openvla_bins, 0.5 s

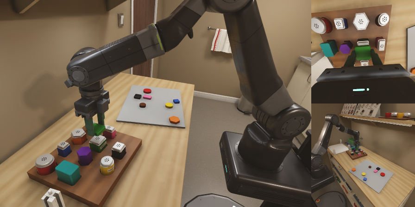R -202 82 582, -8 86 50, 34 -45 83, 45. Camera 497, 8 -86 -50

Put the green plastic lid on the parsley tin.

126 144 137 128 128 128 77
